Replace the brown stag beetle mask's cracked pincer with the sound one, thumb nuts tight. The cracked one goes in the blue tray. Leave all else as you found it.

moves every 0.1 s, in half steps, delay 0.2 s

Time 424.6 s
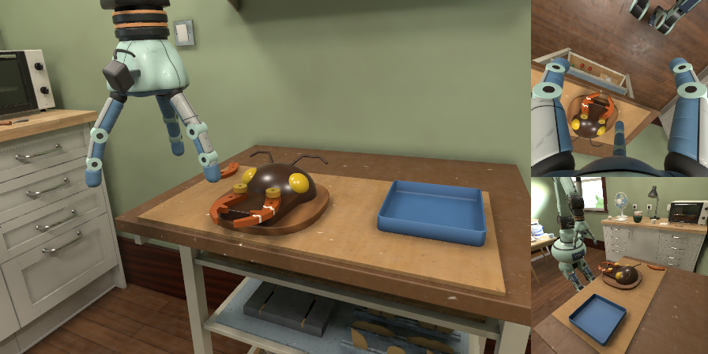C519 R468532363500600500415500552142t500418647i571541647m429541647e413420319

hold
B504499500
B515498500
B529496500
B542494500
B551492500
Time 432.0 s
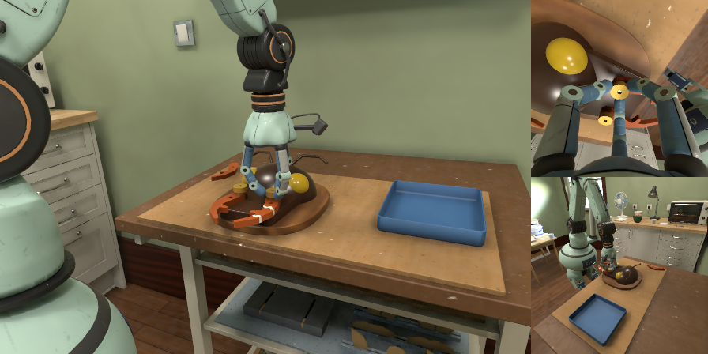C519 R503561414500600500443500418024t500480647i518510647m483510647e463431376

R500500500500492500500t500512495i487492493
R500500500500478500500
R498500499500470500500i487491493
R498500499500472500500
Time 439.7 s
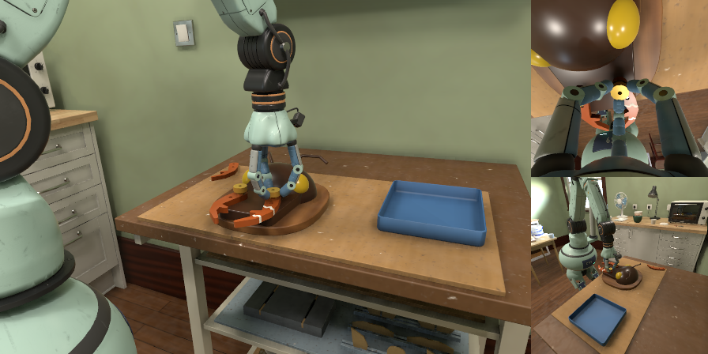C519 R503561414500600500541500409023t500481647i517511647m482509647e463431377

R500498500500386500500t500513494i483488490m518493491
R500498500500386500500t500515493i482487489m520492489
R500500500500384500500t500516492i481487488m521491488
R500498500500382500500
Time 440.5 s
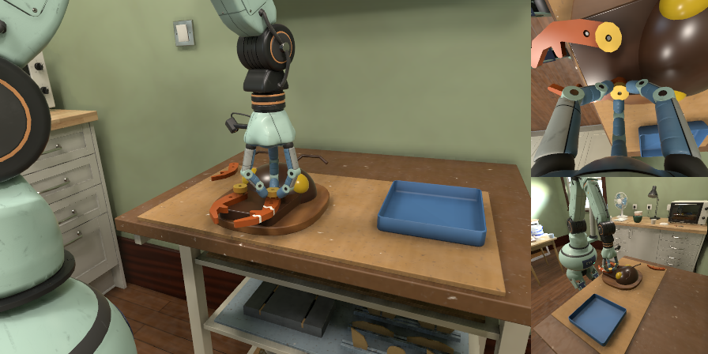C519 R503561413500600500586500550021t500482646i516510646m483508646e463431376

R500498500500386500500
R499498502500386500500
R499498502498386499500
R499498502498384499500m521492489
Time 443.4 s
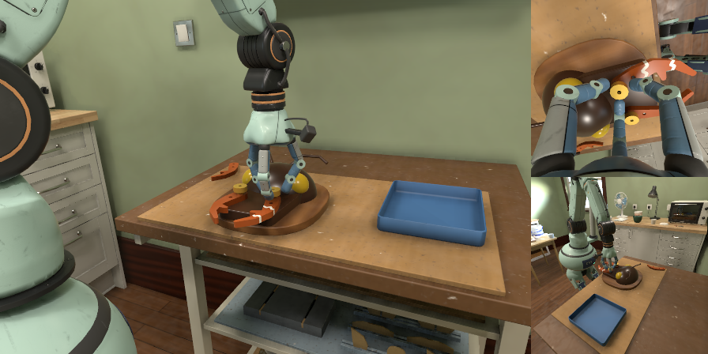C519 R503561413500600500401500486035t500474646i522513647m478513646e463431376

R500500500500610500500
R500500500500612500500
R500500500500612500500
R500500500500610500500
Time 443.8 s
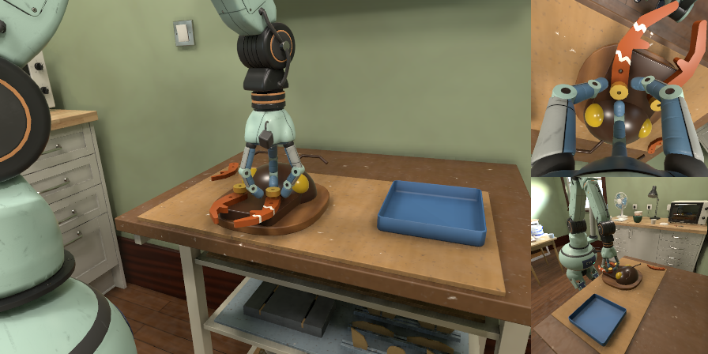C519 R503561413500600500424500565039t500473646i524514647m476513646e463431376

R500500500500610500500
R500500500500612500500
R500500500500614500500
R500500500500612500500
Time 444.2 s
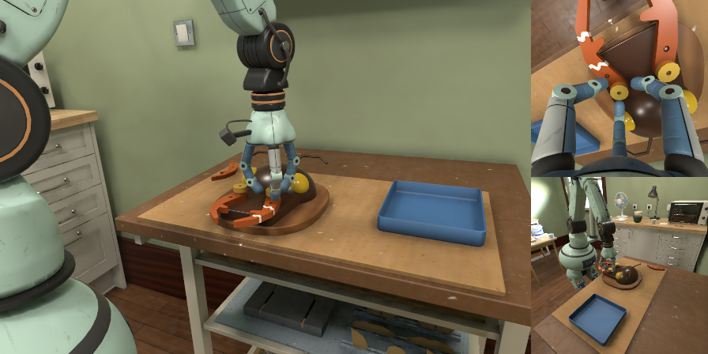C519 R503561413500600500497500600039t500473646i524514647m476513646e463431376

R500500500500610500500
R500500500500612500500
R500500500500612500500
R500500500500612500500
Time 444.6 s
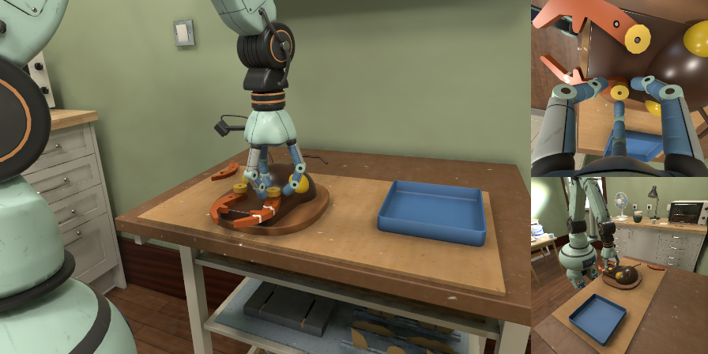C519 R503561413500600500573500568039t500473646i524514647m476513646e463431376

R500500500501612498500
R500500500501612498500
R500500500500612500500
R500500500500612500500
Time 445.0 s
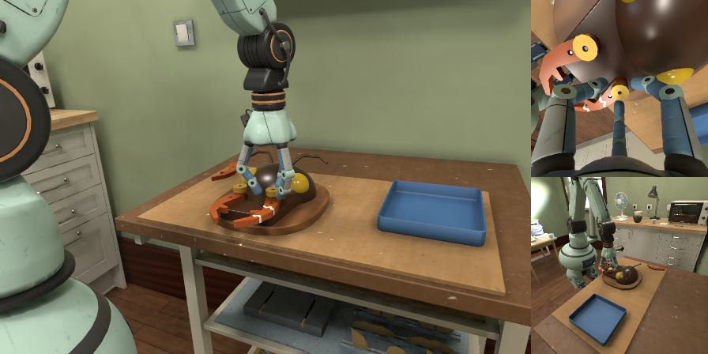C519 R503561413500600500600500490039t500473646i524514647m476513646e463431376

R500500500500612500500
R500500500500612500500
R500500500500604500500
R500500500500566500500
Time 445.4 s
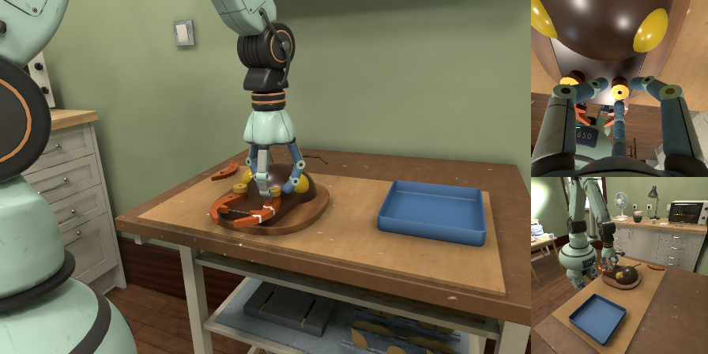C519 R503561413500600500559500419039t500473646i524514647m476513646e463431376

hold
hold
hold
hold
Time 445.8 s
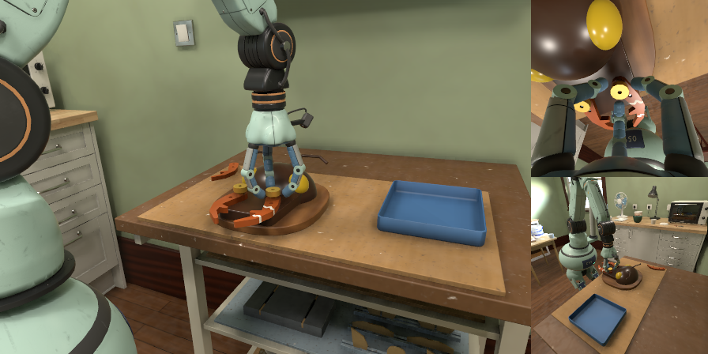C519 R503561413500600500513500401039t500473646i524514647m476513646e463431376

hold
hold
R500502500
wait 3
Rt500504500i495497499m504498500
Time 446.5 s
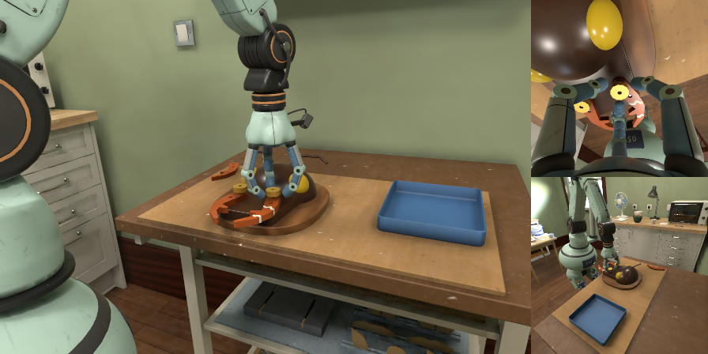C519 R503561413500600500513500401039t500473646i524514647m476513646e463431377

hold
R500500500500498500500t500504500i495497500
R500500500500496500500t500504500i496498500m504498500
R500500500500492500500t500504500i496498500m504498500
R500500500500486500500t500504500i496498500m504498500
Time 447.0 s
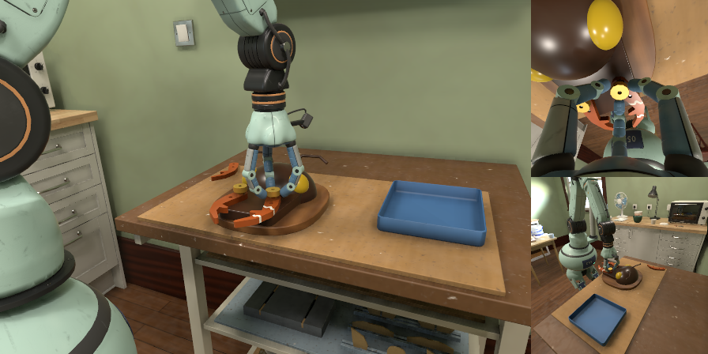C519 R503561413500600500514500401029t500477646i519511646m480511646e463431377

R500500500500470500500t500504500i500500499m504498500
R500500500500450500500t500502499i496497498m503498499
R500500500500420500500t500508496i488492494m511494494
R500500500500396500500t500511495i484490492m515492492
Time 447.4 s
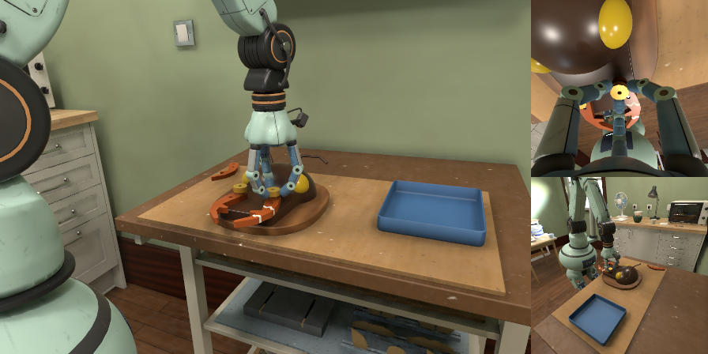C519 R503561413500600500531500405025t500480647i518511647m482510647e463431376

R500500500500386500500t500512495m515492492
R500500500500384500500t500513494i484489491m517492491
R500498500500382500500t500514493i482488489m519491489
R500498500500384500500t500515493i481488489m520490489
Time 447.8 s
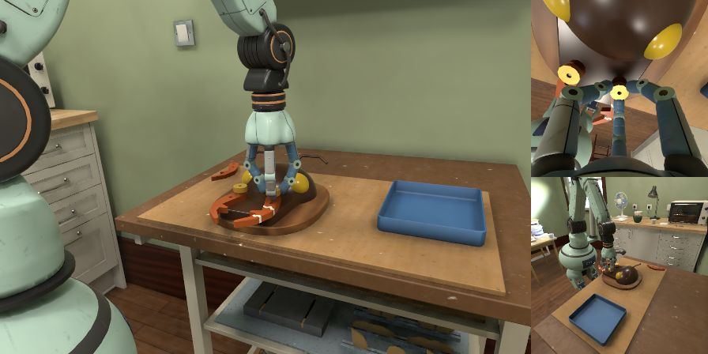C519 R503561413500600500583499444022t500481646i516510646m483509646e463431377

R500500500500382500500
R500498500499384502500
R499498502499384502500
R499500502500382500500
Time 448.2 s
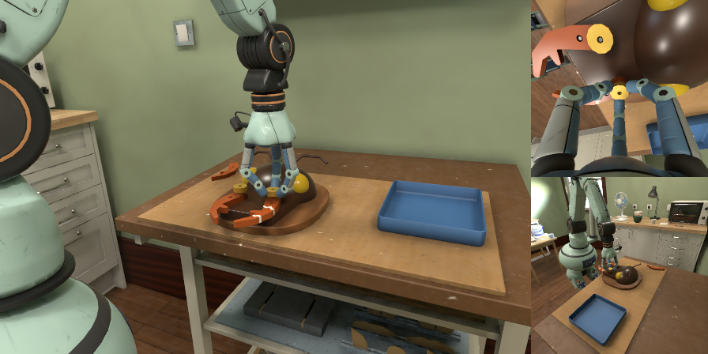C519 R503561413501600500592499538021t500481646i516510646m484509646e463431376

R498498499500384500500
R498498499500384500500
R500500500500386500500
R500498500500384500500
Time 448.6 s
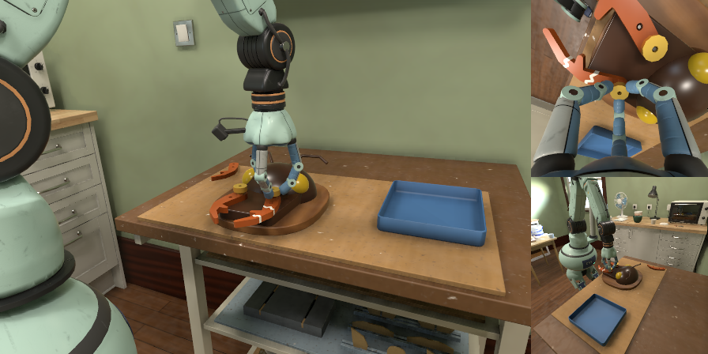C519 R503561413500600500529500596021t500481646i516510646m483509646e463431376

R500498500500382500500
R500500500500384500500
R500498500500384500500
R500498500498384499500
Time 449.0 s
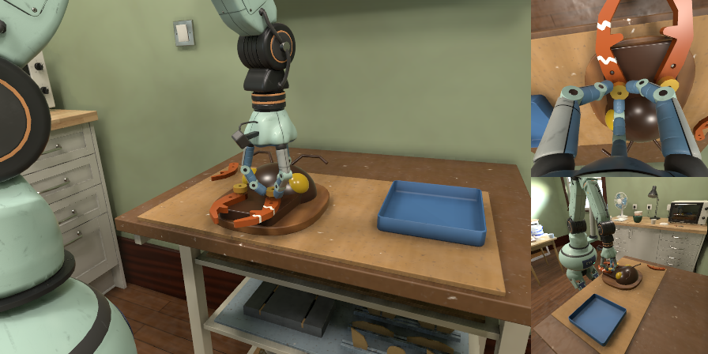C519 R503561413500600500446500584021t500481646i516510646m484509646e463431376

R500500500498382499500
R498498499500382500500
R498498499500384500500
R500500500500392500500
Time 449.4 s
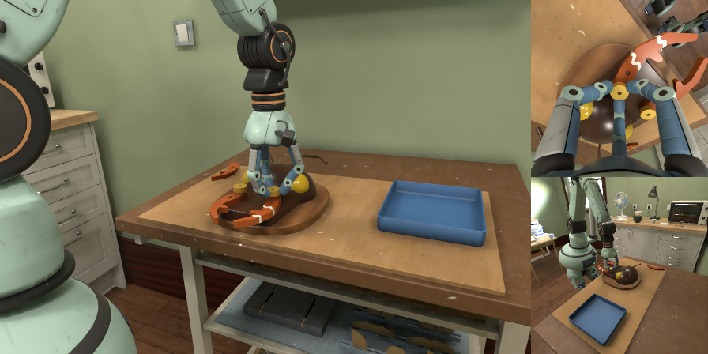C519 R503561413500600500401500512021t500481646i516510646m484509646e463431376

R500500500500432500500
hold
R500498500500496500500t500512494i485489491m517492490
Rt500510495i488490493m514494492
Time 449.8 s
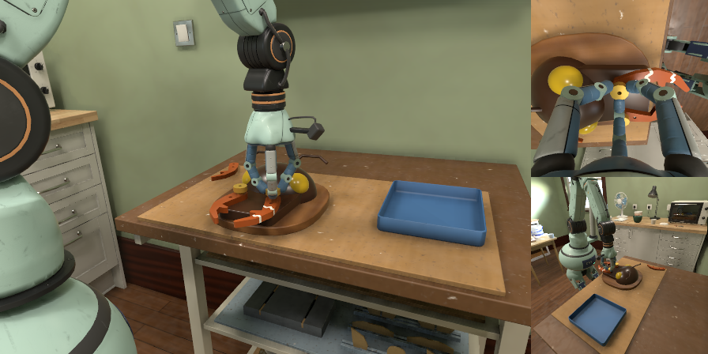C519 R503561413500600500413500451021t500481646i516510646m484509646e463431376

hold
Rt500508497i490493495m511495495
R500500500500502500500t500503499i496498499m504498499
Rt500499500i500501500m499500500
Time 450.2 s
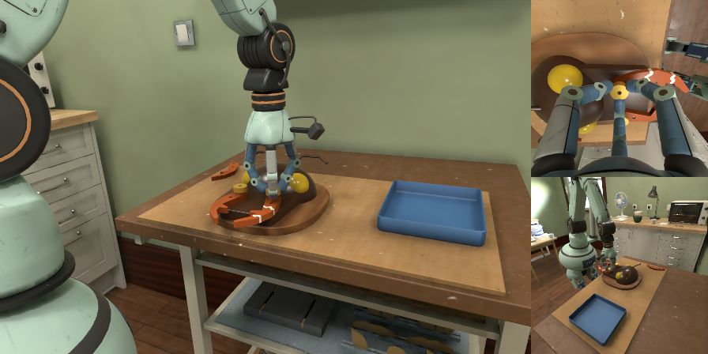C519 R503561413500600500413500450022t500481646i517509646m484509646e463431376

R500500500500504500500t500497500i502502500m497501500
R500500500500514500500t500495500i504503500m496502500
R500500500500550500500t500494500i506504500m494503500
R500500500500590500500i505503500
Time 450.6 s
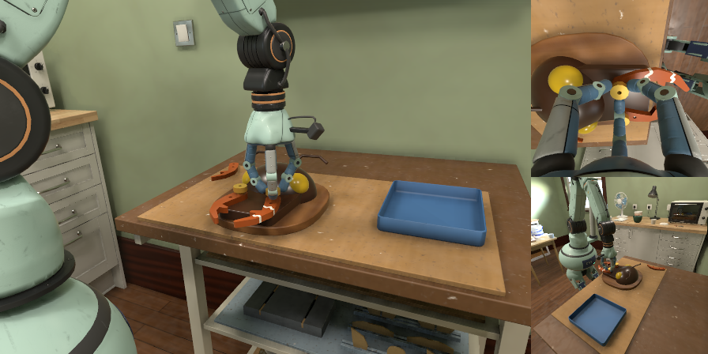C519 R503561414500600500412500453027t500478646i519510647m482510646e463431376

R500500500500610500500t500498500i503501500
R500500500500612500500
R500500500500612500500
R500500500500612500500
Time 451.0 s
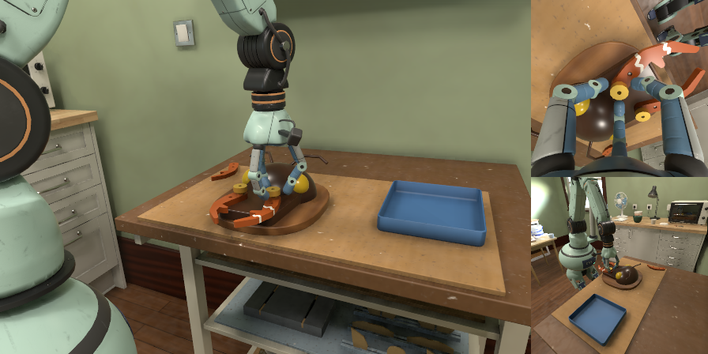C519 R503561413500600500402500518038t500473646i524513647m477513646e463431376

R500500500500610500500
R500500500500612500500
R500500500500612500500
R500500500500614500500
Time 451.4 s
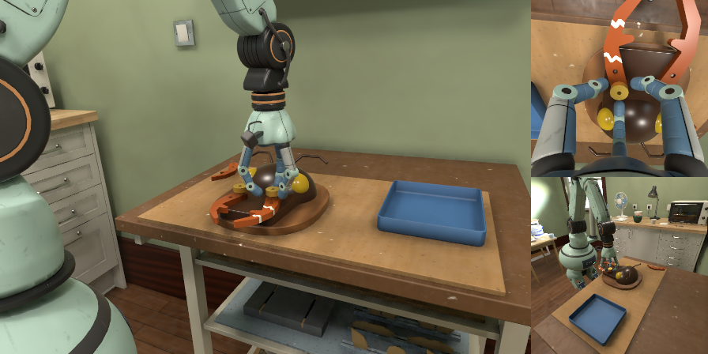C519 R503561413500600500447500585038t500473646i524513647m476513646e463431376

R500500500500610500500
R500500500500612500500
R500500500500612500500
R500500500500612500500
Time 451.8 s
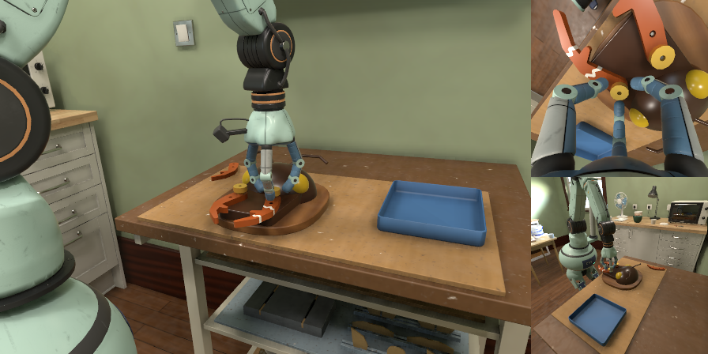C519 R503561413500600500529500596038t500473646i524513647m476513646e463431376

R500500500500610500500
R500500500500612500500
R500500500500612500500
R500500500501610498500
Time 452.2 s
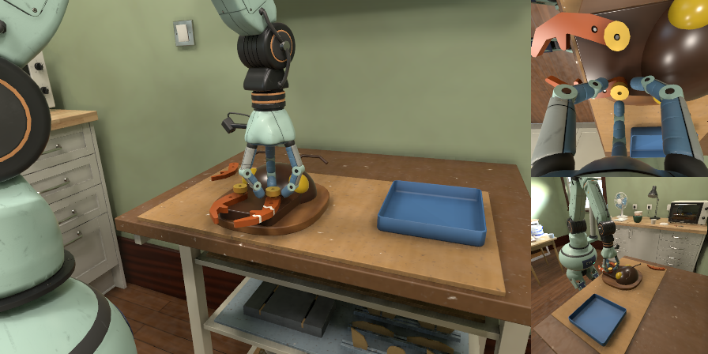C519 R503561413500600499591500542038t500473646i524513647m476513646e463431376

R500500500501612498500
R500500500500612500500
R500500500500610500500
R500500500500612500500
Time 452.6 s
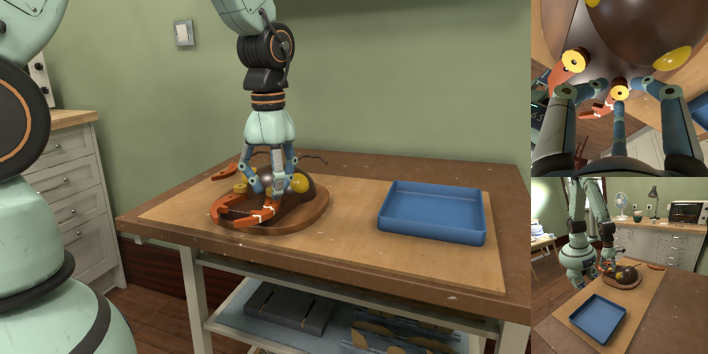C519 R503561413500600500592500460038t500473646i524513647m476513646e463431376

R500500500500610500500
R500500500500604500500
R500500500501564498500
R500500500501522498500
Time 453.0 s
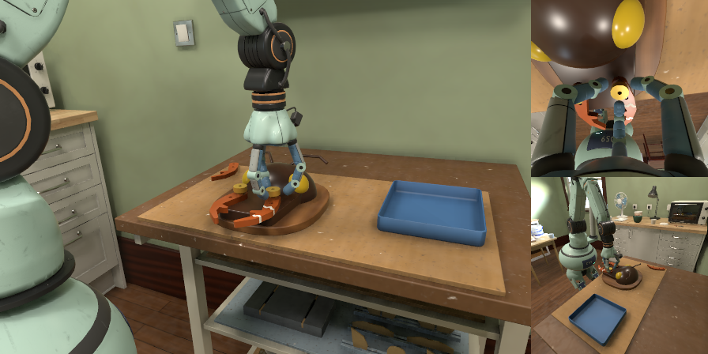C519 R503561413500600500532500405038t500473646i524513647m476513646e463431376

hold
hold
Rt500505500i495498500m504498500
hold
R500500500500498500500t500505500i495498500m504498500
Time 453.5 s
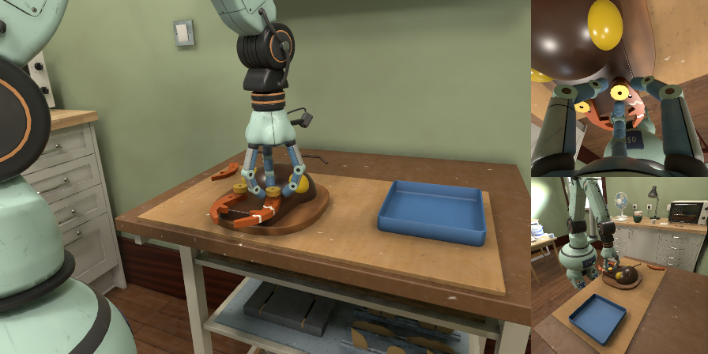C519 R503561414501600500514500401038t500473646i524513647m476513646e463431376

R500500500500496500500t500505500i495497500m504498500
R500500500500492500500t500505500i495497500m504498500
R500500500500484500500t500502500i498499500m504498500
R498500499499468502500i498498499m501500500
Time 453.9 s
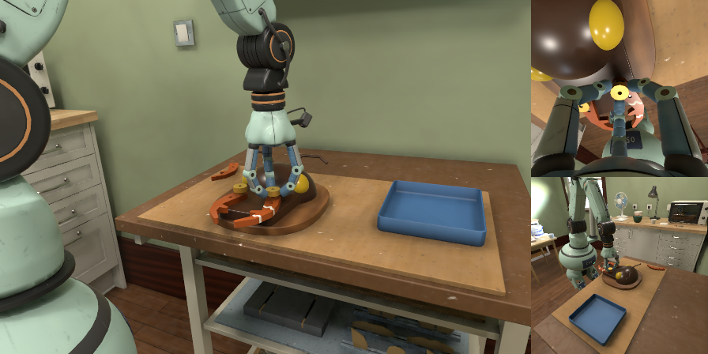C519 R503561414501600500515500401027t500479646i519511647m481511646e463431376

R498500499499450502500t500507497i490494495m509496496
R500500500500422500500t500513494i482489490m516492492
R500500500500396500500t500515492i480487488m517490490
R500500500500386500500t500515493m518490490
